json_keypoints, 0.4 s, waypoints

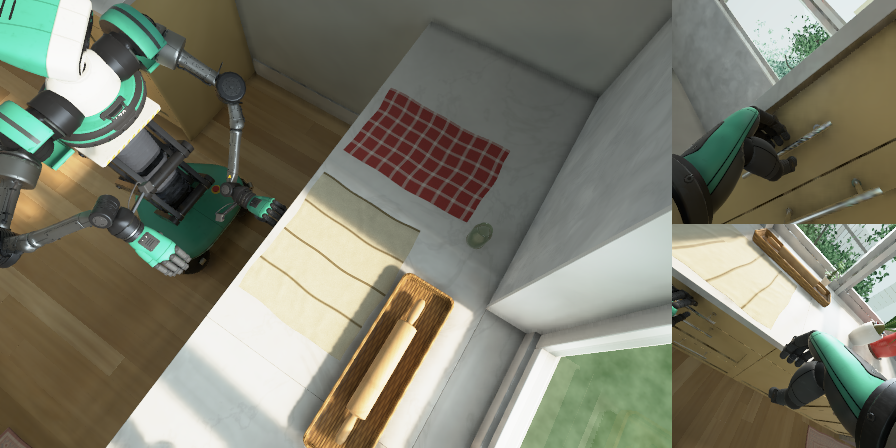R 542 -238 1028, 0 0 -100, 100 0 0, 50, tips 15 15 125, 21 79 125, 4 80 125, -12 80 122, -28 82 109. L 663 28 812, 84 0 -54, -54 0 -84, 27, tips 15 -25 124, 21 -68 125, 4 -66 125, -12 -66 122, -28 -68 109. Base. Camera 1097 -254 2082, -22 29 -93, 83 55 -2
{"right": {"points": [542.1, -237.7, 1148.3, 507.2, -237.7, 1028.3, 576.9, -237.7, 1028.3], "thumb": [14.9, 14.9, 124.5], "index": [21.0, 79.4, 125.3], "middle": [4.1, 79.8, 125.2], "ring": [-12.4, 80.0, 121.7], "little": [-27.7, 81.9, 109.0]}, "left": {"points": [561.8, 28.2, 876.8, 649.9, 28.2, 792.0, 675.3, 28.1, 831.2], "thumb": [15.5, -25.2, 124.2], "index": [20.9, -67.7, 125.2], "middle": [4.2, -66.0, 125.1], "ring": [-12.3, -66.3, 121.7], "little": [-27.6, -67.8, 109.0]}, "base": [0.0, 0.0, 0.000]}

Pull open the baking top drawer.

{"right": {"points": [541.7, -237.4, 1148.4, 506.7, -237.4, 1028.4, 576.7, -237.4, 1028.4], "thumb": [15.1, 14.5, 124.5], "index": [21.0, 79.6, 125.3], "middle": [4.1, 79.5, 124.9], "ring": [-12.4, 79.8, 121.7], "little": [-27.6, 81.8, 109.0]}, "left": {"points": [564.2, 28.4, 875.1, 655.7, 28.3, 795.6, 674.2, 28.3, 824.2], "thumb": [14.6, -31.4, 124.2], "index": [20.9, -61.3, 125.2], "middle": [4.2, -58.0, 125.2], "ring": [-12.3, -58.2, 121.7], "little": [-27.7, -59.7, 109.0]}, "base": [-0.3, 0.2, 0.000]}
